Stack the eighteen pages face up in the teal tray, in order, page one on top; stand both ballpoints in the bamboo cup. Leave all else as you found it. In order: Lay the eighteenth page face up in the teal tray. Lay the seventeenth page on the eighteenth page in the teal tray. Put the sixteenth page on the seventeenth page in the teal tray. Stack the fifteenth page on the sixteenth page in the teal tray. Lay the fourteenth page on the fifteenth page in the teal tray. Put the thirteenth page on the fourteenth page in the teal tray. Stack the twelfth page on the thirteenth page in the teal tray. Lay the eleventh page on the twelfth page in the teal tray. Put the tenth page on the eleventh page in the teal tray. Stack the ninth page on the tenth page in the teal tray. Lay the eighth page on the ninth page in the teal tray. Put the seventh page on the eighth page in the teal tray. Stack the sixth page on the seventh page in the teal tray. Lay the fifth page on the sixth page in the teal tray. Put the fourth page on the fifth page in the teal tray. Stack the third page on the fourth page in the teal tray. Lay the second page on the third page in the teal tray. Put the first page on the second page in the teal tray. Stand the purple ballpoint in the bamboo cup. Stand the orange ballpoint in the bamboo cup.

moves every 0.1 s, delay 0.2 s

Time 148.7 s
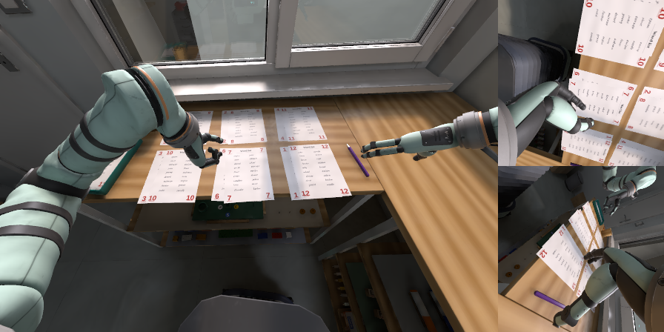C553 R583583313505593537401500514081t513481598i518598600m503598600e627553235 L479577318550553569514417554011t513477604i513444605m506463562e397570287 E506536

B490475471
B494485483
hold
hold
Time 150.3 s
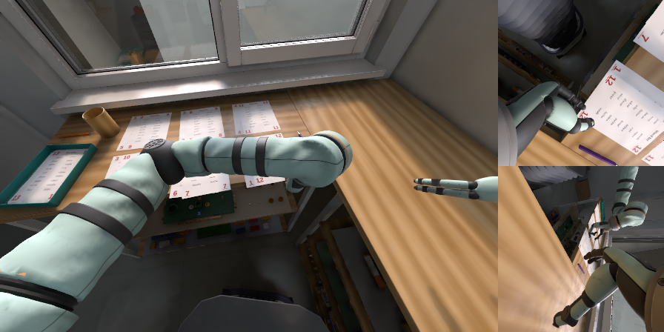C553 R603583292506582557401500511081t513481598i518598600m503598600e631566197 L526599315496551586494414551011t513477604i513444605m506463562e455566298 E506536

L513524505501495500500
L504523506
L500515504
L499507502
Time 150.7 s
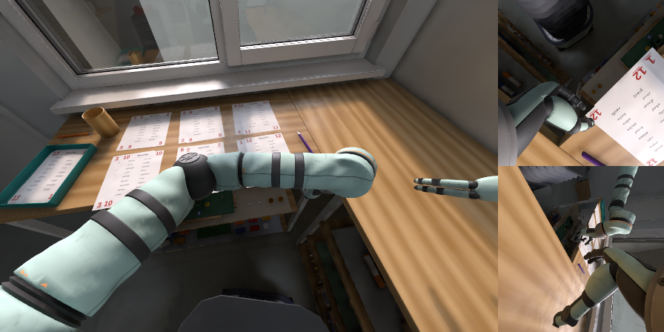C553 R603583291507582557401500511081t513481598i518598600m503598600e631566197 L535609316484550585491413549011t513477604i513444605m506463562e470570292 E506536

L499502500
hold
L498499499500499500500
hold
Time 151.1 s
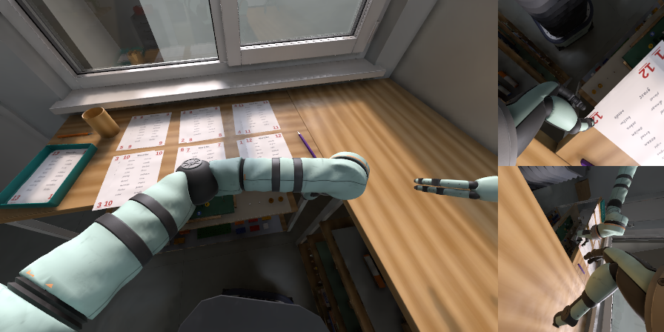C553 R603583291506582557401500511081t513481598i518598600m503598600e631566197 L535613317485550585491413549011t513477604i513444605m506463562e471573291 E506536

hold
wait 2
L498499508t500495500i500505500
L497499516500501500500
L498497511t500495500i500505500
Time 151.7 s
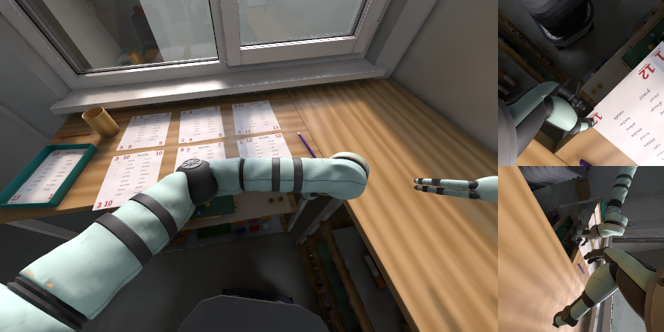C553 R603583291506582557401500511081t513481598i518598600m503598600e631566197 L535613317484550585490413549011t513477604i513444605m506463562e471573291 E506536

L499494502t500495500i500505500
L499493498t500496500i501505500
L499493499t500496500i501506500
L499494499t500495500i501504500
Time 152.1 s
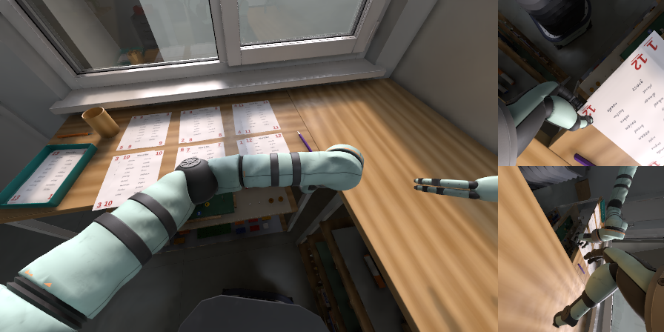C553 R603583291506582557401500511081t513481598i518598600m503598600e631566197 L535613321484550585491414549003t513472605i513449606m506463562e470572291 E506536

L498495500t500495500i500500499
L498495500t500495500i500499499
L499495500t500495500
L499496500t500494500
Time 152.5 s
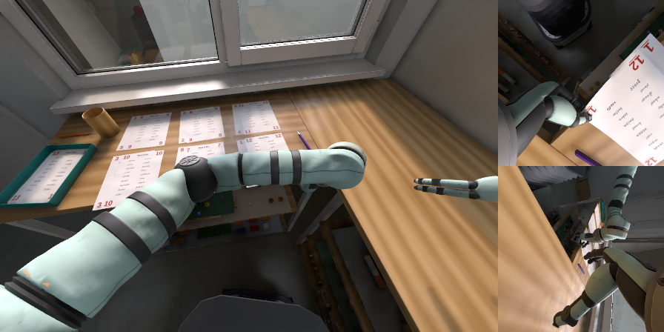C553 R603583291506582557401500511081t513481598i518598600m503598600e631566197 L535611322484550585491413549000t513467605i514454606m506463562e470571292 E506536

L499496501i500501500
L499494501t500496498i500505499m500500499
L498489501t501495498i501507499m500501498
L498478502m500500497
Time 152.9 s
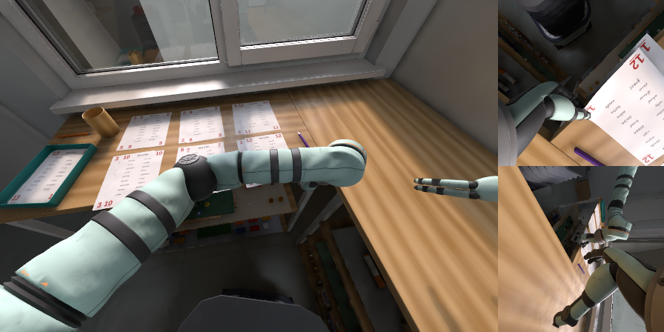C553 R603583291506582557401500511081t513481598i518598600m503598600e631566197 L535610322484550585491413549000t513462605i513451606m506463562e470570292 E506536

L498467504t501494498i501506498
L498459507m500500498
L497456509
L496454511m500500499
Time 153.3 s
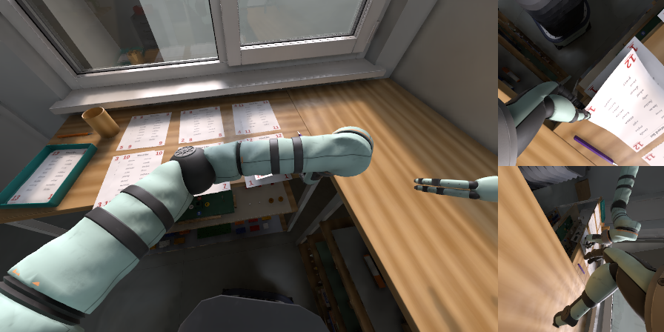C553 R603583291506582557401500511081t513481598i518598600m503598600e631566197 L534601324485550585491413549000t513463605i514453606m506463559e470565294 E506536

L496453513
L496453514e502465501
L496453514
L496452513
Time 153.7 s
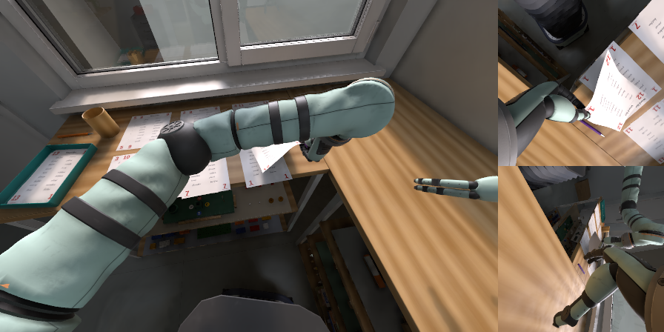C553 R603583291506582557401500511081t513481598i518598600m503598600e631566197 L533581329485550585491414549000t513462605i513453605m506463558e470552296 E506536

L496453512
L496456510e506470494
L497461508e506471492
L497472505
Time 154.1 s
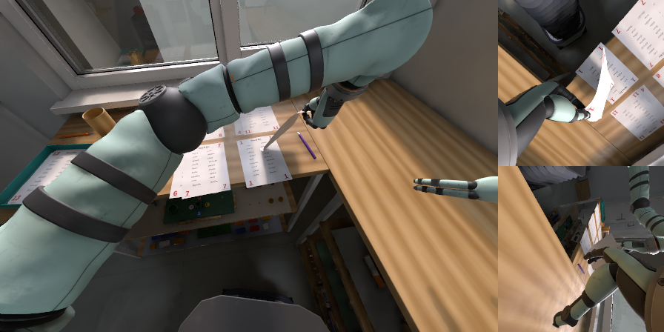C553 R603583291506582557401500511081t513481598i518598600m503598600e631566197 L532561336485550585491414550000t513462605i513452605m506463558e472537295 E506536

L498484501
L498493500
hold
hold
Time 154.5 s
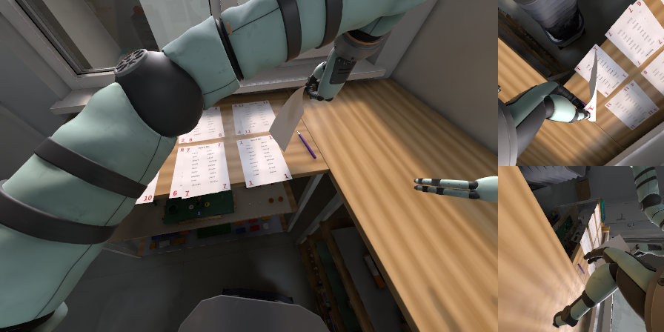C553 R603583291506582557401500511081t513481598i518598600m503598600e631566197 L532549338484550585491414549000t513462605i513452605m506463558e473528293 E506536

hold
hold
hold
hold
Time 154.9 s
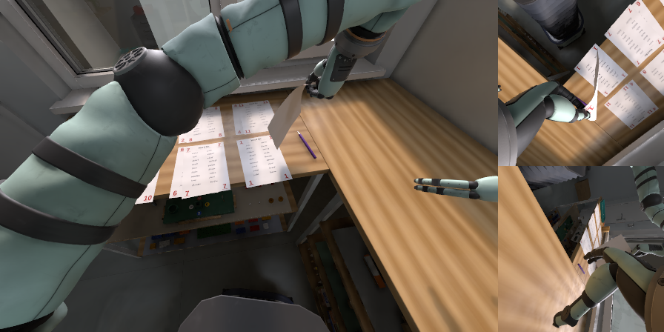C553 R603583291506582557401500511081t513481598i518598600m503598600e631566197 L532549338484550585491413549000t513462605i513452605m506463558e473528292 E506536

hold
hold
hold
hold
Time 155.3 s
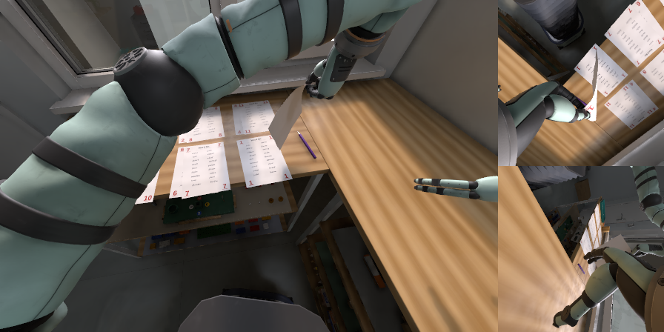C553 R603583291506582557401500511081t513481598i518598600m503598600e631566197 L532549338484550585491413549000t513462605i513452605m506463558e473528292 E506536

hold
hold
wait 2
B500501502
B502507508
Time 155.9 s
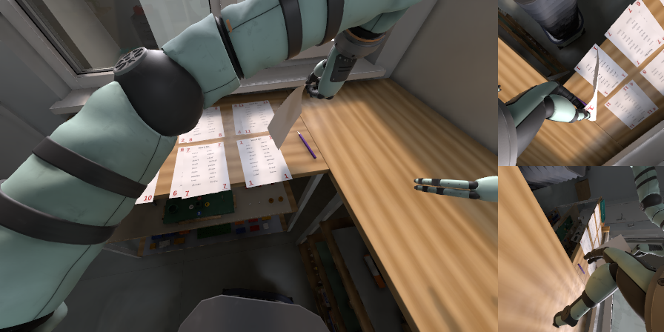C553 R603583291506582557401500511081t513481598i518598600m503598600e631566197 L532549338484550585491413549000t513462605i513452605m506463558e473528292 E506536

B505517518
B508527529
B511536540
B513544549
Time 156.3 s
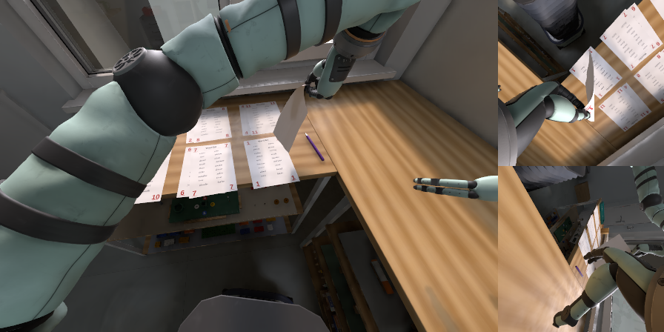C553 R602583292506582557401500511081t513481598i518598600m503598600e631566196 L531549339484550585492413549000t513462605i513452605m506463558e474528293 E506536

B514550556
B515556563
B515560567
B516563570
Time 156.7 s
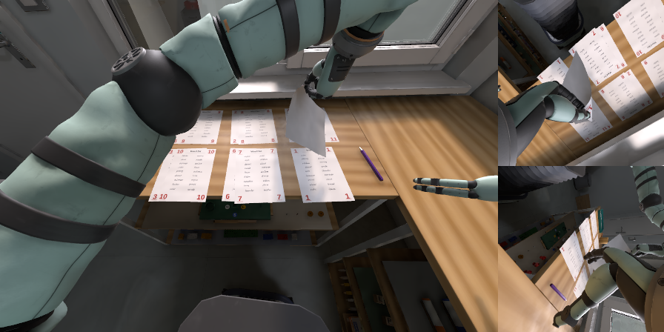C553 R602583291506582557401500511081t513481598i518598600m503598600e634565193 L531549339484550585491413549000t513462605i513452605m506463558e477528292 E506536

B516564572
B516564571
L499498497 B516562568
B516558565
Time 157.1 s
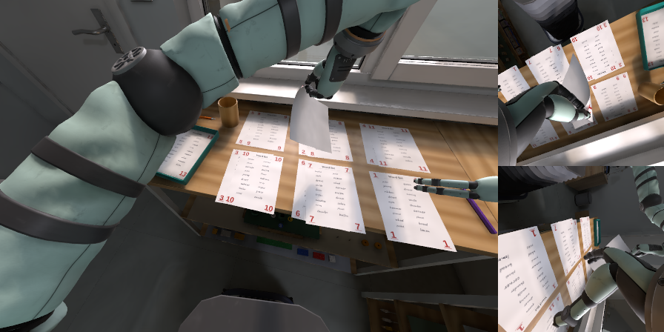C553 R602582291506582557401500511081t513481598i518598600m503598600e635565191 L531549338484550585491414549000t513462605i513453605m506463558e479527291 E506536

B514553559
B512547552
B511539543
B509530534
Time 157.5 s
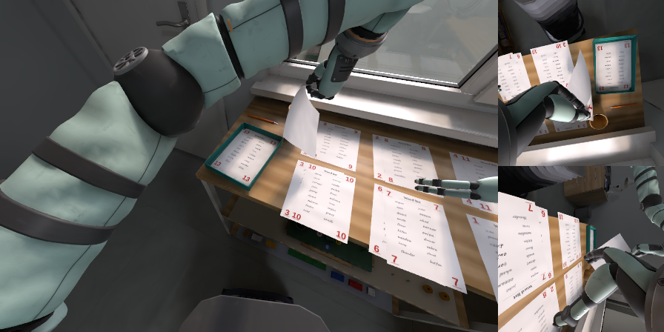C553 R603582291507582557401501511081t513481598i518598600m503598600e634566192 L532549338485550585491414549000t513462605i513453605m506463558e479527291 E506536

B506520523
B503510512
hold
hold
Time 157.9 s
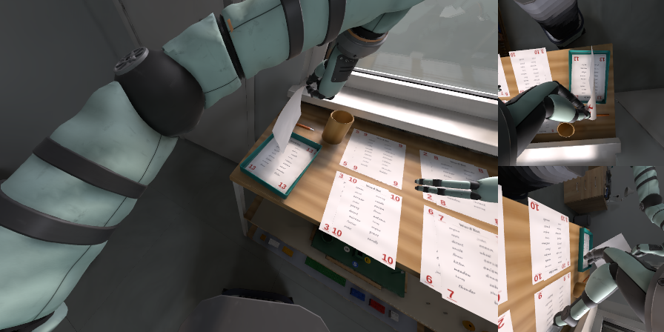C553 R603582291507582557401501511081t513481598i518598600m503598600e633566195 L532549338485550585491414549000t513462605i513453605m506463558e476527291 E506536

hold
hold
hold
hold
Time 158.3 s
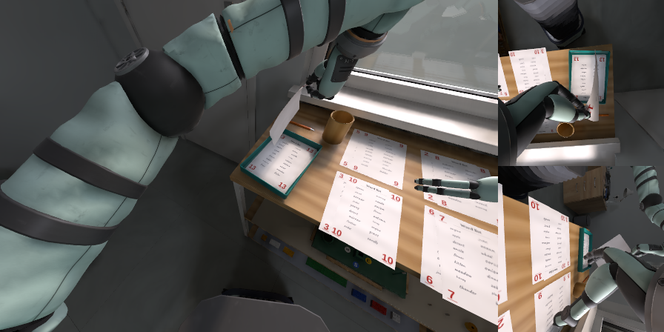C553 R603583291506582557401500511081t513481598i518598600m503598600e631566197 L532549338484550585491413549000t513462605i513453605m506463558e473528293 E506536

hold
hold
L497498499500507500500
L495498500500515500500
